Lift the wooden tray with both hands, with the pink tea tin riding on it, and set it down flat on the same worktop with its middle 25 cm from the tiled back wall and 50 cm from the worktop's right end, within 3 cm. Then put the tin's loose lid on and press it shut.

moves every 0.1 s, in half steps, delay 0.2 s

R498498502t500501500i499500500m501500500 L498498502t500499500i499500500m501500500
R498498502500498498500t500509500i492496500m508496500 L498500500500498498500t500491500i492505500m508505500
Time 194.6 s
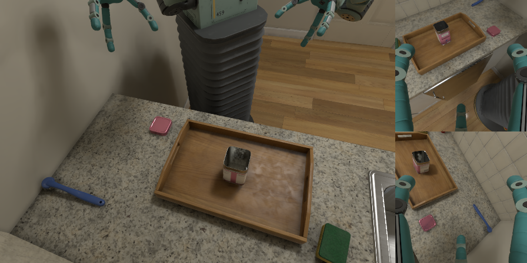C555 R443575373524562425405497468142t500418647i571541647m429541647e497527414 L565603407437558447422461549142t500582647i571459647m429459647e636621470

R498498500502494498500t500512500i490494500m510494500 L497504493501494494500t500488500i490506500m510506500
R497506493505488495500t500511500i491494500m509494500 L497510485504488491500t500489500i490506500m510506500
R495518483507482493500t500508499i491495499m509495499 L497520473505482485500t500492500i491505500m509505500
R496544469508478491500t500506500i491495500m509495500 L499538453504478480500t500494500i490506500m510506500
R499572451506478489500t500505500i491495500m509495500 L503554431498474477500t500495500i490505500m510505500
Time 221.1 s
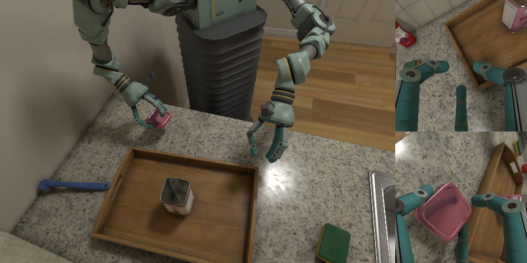C555 R448657373564567461481465408071t500445646i522513643m459527647e431552388 L532643323470562427405489530044t500530647i526485646m473485647e586616426

R513452462501542494500e560466503
R515460454501542496500e569474499
R516466450501542496500
R516470446501542494500
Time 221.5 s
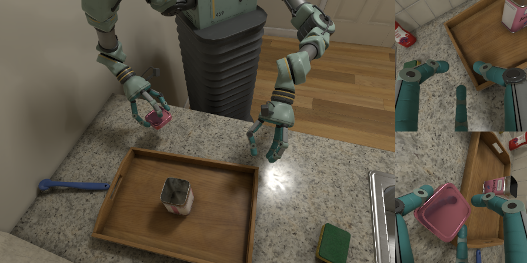C555 R449648366554565447457467416071t500445646i522513643m459527647e440545390 L532643323470562427405489530044t500530647i526485646m473485647e586616426

R517474444501542494500
R517478444501542494500
R517482444501544496500e613508495
R519484443501544496500e614514501
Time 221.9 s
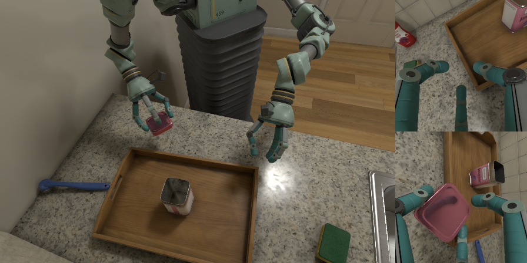C555 R451643356540564435436470430071t500445646i522513643m459527647e455541389 L532643323470562427405489530044t500530647i526485646m473485647e586616426

R519486443501542496500e617518504
R517488442501542494500
R517490440501542494500e626536512
R517492440501542494500e629546516
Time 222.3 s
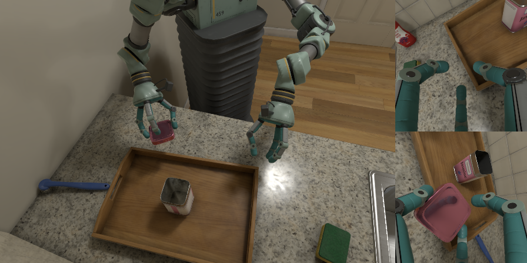C555 R454641345524564427419472449071t500445646i522513643m459527647e474543389 L532643323470562427405489530044t500530647i526485646m473485647e586616426

R519492441501542496500e620546521
R519492441501542496500e597536524
R517492442499542496500e573528522
R516494446499538496500e556522519
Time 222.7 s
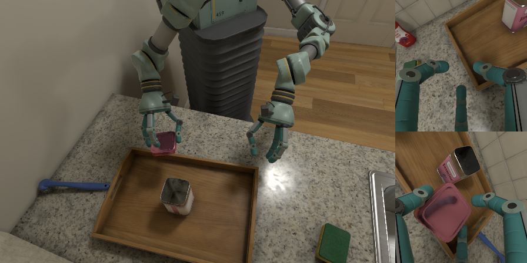C555 R456640333506565424407475471071t500445646i522513643m459527647e495549392 L532643323470562427405489530044t500530647i526485646m473485647e586616426

R514492450501532496500e546524515
R514492448500520498500e533526506
R512492449e515524497
R510494457
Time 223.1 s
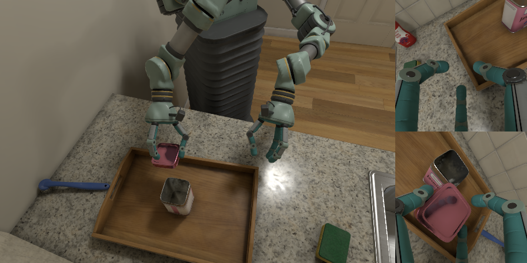C555 R459639323491565424403478492071t500445646i522513643m459527647e506552395 L532643323470562427405489530044t500530647i526485646m473485647e586616426

R508494471
R505496487
hold
hold
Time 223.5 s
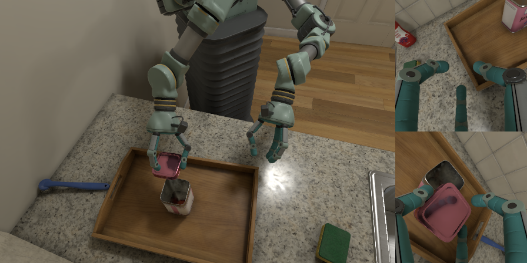C555 R460639315490565425403478494071t500445646i522513643m459527647e508555395 L532643323470562427405489530044t500530647i526485646m473485647e586616426

hold
hold
R503498496
R505498487498500502500
R507500473496498501500
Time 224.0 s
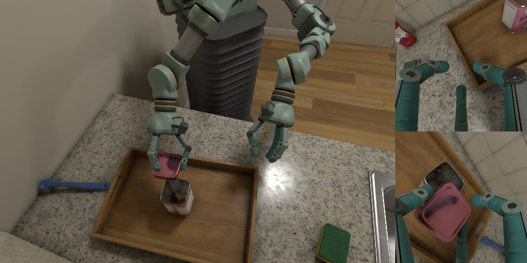C555 R460639315490565425403478494071t500445646i522513643m459527647e507555395 L532643323470562427405489530044t500530647i526485646m473485647e586616426

R511502463495496503500
R515508454495496503500
R518510450495496503500
R516512458
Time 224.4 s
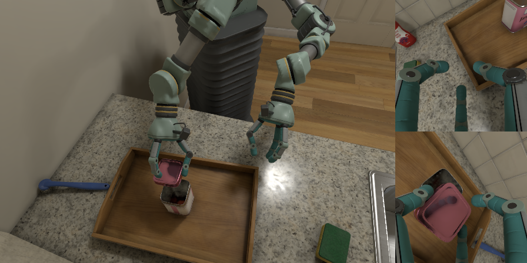C555 R462640308490563423403476493071t500445646i522513643m459527647e507559393 L532643323470562427405489530044t500530647i526485646m473485647e586616426

R511508472
R509506483e506528491
R508504489e509528494
R509502494
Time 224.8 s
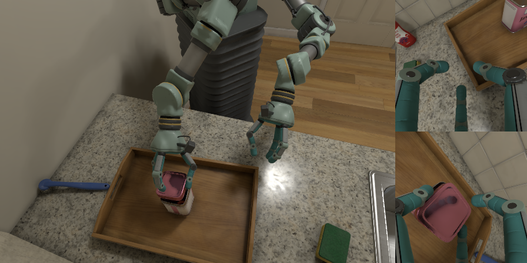C555 R464642301490562422403476493071t500445646i522513643m459527647e507562391 L532643323470562427405489530044t500530647i526485646m473485647e586616426

R507500495
R505498495502500502500t501517499m513478496
R505500497504500503500
R504502499507500505500
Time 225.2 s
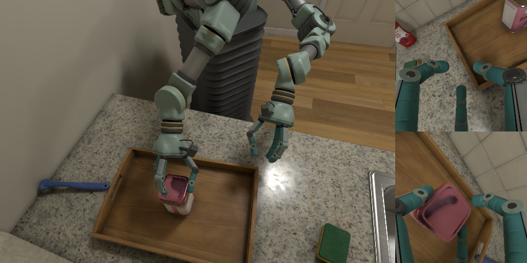C555 R465643299490562422403476493071t500445646i522513643m459527647e508566390 L532643323470562427405489530044t500530647i526485646m473485647e586616426

R504502499511500506500
R504504499513500508500
R502508500511500506500
R502512502507500505500
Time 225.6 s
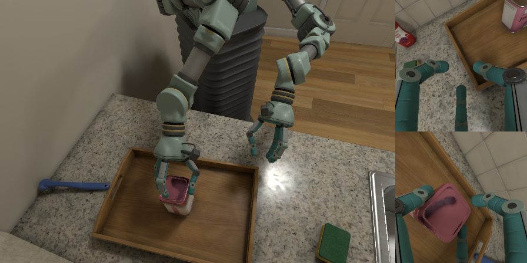C555 R466644299488566425404473491071t500445646i522513643m458526647e507564390 L532643323470562427405489530044t500530647i526485646m473485647e586616426

R499512504
R501508506
hold
hold
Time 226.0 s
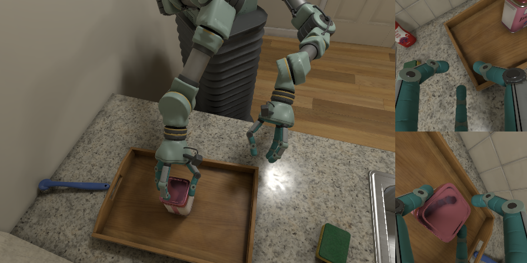C555 R466647298486568428405470490071t500445646i522513643m458526647e504563389 L532643323470562427405489530044t500530647i526485646m473485647e586616426

hold
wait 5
Rt501509500m508491499
Rt500499500m500500501
Rt500498500i501501500m499500500
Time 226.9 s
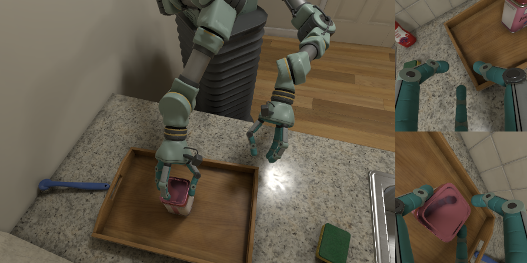C555 R466647299486568428405470490071t500445646i522513643m458526647e505564389 L532643323470562427405489530044t500530647i526485646m473485647e586616426

Rt500497500i503502500m497500500
Rt500497500i504502501m496501500
Rt500493500i512507502m493503500
Rt500492500i523513503m491504500
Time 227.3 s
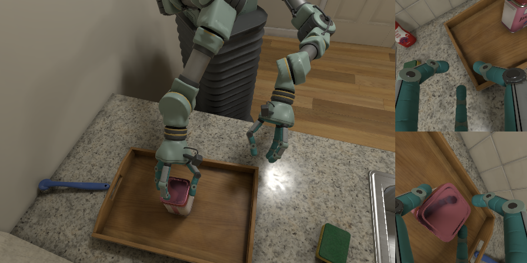C555 R466647299486568428405470490075t500442646i523514643m457528647e505564389 L532643323470562427405489530044t500530647i526485646m473485647e586616426

Rt500496500i523513502m494502499
Rt500502500i517509501
Rt500505500i509505500m499499500
hold
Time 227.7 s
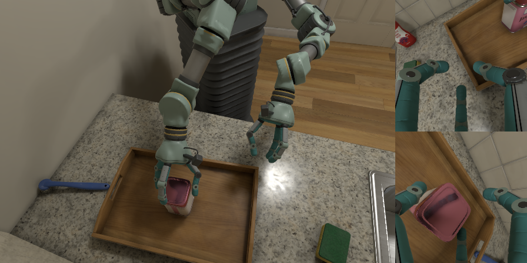C555 R466647299486568428405470490101t500435647i543525646m448531647e505564389 L532643323470562427405489530044t500530647i526485646m473485647e586616426

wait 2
R503496505
hold
R506496503
R506496503
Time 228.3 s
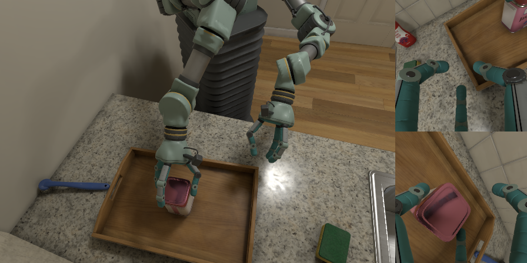C555 R466647299486568428405470490105t500439647i552530646m447530647e505564389 L532643323470562427405489530044t500530647i526485646m473485647e586616426

R506492503
R504486503500498502500
R502478502501498506500
R500472502502496511500
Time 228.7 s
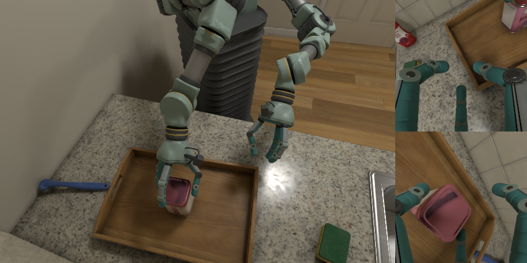C555 R467647298486568428405470490105t500439647i552530646m447530647e505564389 L532643323470562427405489530044t500530647i526485646m473485647e586616426

R500470500502496511500
R500476502502496511500
R500484502
R501492504500498502500
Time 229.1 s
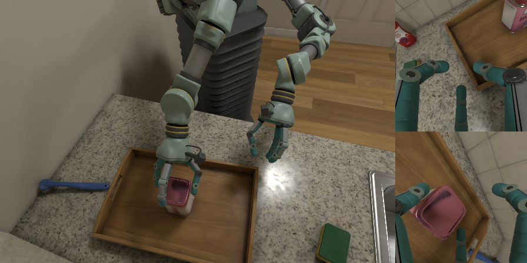C555 R467643298484568429407466488105t500439647i552530646m447530647e504560390 L532643323470562427405489530044t500530647i526485646m473485647e586616426

hold
hold
hold
R500498502504488501500t500510500i492496500m507496500
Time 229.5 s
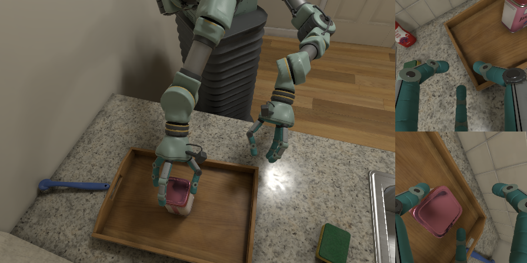C555 R467641298484568429408464486105t500439647i552530646m447530647e504559390 L532643323470562427405489530044t500530647i526485646m473485647e586616426

R502500502508476500500t500514500i489494500m510495500
R502500502512468500500t500511500i489494500m510495500e439478478
R502502502513466498500i489494500m510494500e445486479
R501500504512468500500t500502500i490494500m510494500e457496482
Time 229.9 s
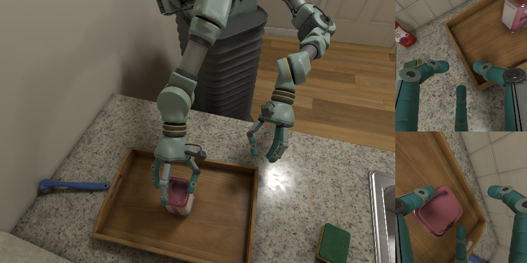C555 R467642298490570430409464477087t500450647i544526646m454527647e501558390 L532643323470562427405489530044t500530647i526485646m473485647e586616426

R501502506512470500500t500506500i491494500m510494500e467506482
R503502507514472501500t500512500i496497500m505497500e479512484
R503502505514474501500i497498500m505497500e487520483
R501502506514476501500t500504499i493496499m507496498e495528485
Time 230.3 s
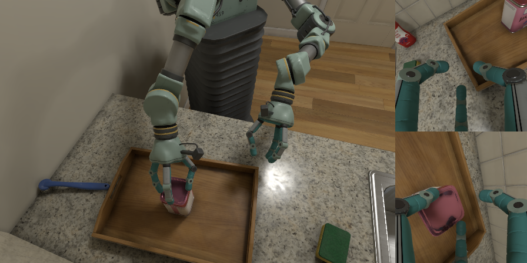C555 R468643298503576435416467457065t500456647i533519646m466520647e494556387 L532643323470562427405489530044t500530647i526485646m473485647e586616426

R501502506512480502500t500511496i481489494m520489493e501532486
R501502506512484502500t500504499i496498499m505497499
R503500505512488502500t500499502i506503502m495503502e503530486
R501500504512490502500t500495502i510506503
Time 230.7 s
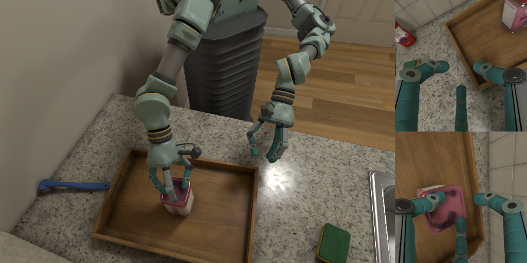C555 R468644298511581442423470443038t500469644i521512644m478513643e492558385 L532643323470562427405489530044t500530647i526485646m473485647e586616426

R501502506512494502500e510536488
R501504506507496503500
R501508506e516534493
R501510504e512532492
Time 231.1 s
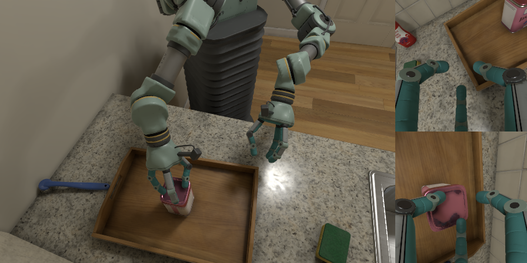C555 R468645299513586450427474437054t500465646i530517646m470518647e493563383 L532643323470562427405489530044t500530647i526485646m473485647e586616426

R499516506500500500500e512534492
R499524506e510536492
R499530508t500498501e512538492
R499538508t500497502m498498500e512542490
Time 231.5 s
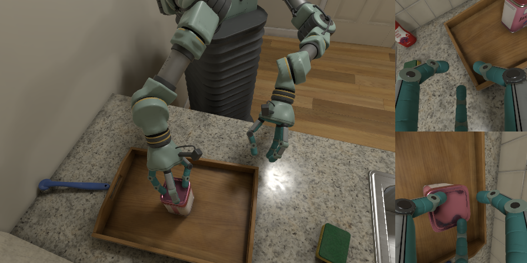C555 R469646299513585450427474437053t500467645i530518646m470519646e495565383 L532643323470561427405489530044t500530647i526485646m473485647e586616426

R497542507t500495502m497496500e512544490
R495548505t500493503m498495501
R493554505t500491503
Rt500489504
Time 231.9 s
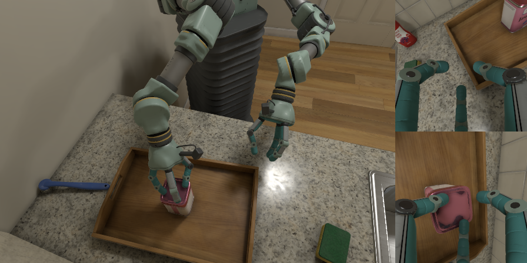C555 R469646300514585449427474437052t500471644i530518646m471523646e497568383 L532642323470561427405489530044t500530647i526485646m473485647e585616426

Rt500486505
R489552502t500484505m495492502
Rt500482506m493492502
Rt500480506m491493502
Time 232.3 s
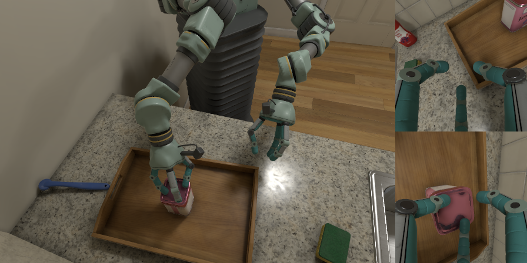C555 R470647300514585449427474437047t500473643i530518646m475522645e497570383 L533643324470561427405489530044t500530647i526485646m473485647e585616426

R487550502t500478506m490493502
R488542500t500476506m489493503
R490532500t500475506m488493503
R490524498t500474506m486493503
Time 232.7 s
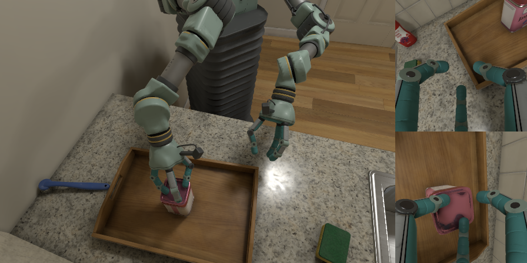C555 R470647300515585449427475437047t500472644i530518646m475520645e497570382 L533643324470561427405489530044t500530647i526485646m473485647e585616426

R492518499t500474505m485493502
R496512499t500475504m485496502
R500508502m485499501
R502502502t500480502m486500501
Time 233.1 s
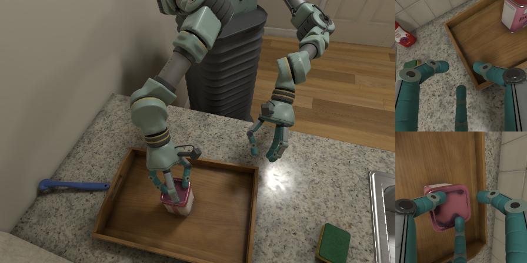C555 R468645299514585450427475436051t500465647i530518646m472512646e496569382 L532643323470561427405489530044t500530647i526485646m473485647e585616426

R504494503t500482501m487504501
R506482501t500486500m490505501
R504470499t500492500m493506501
R502454500t500512497i488493497m517498497
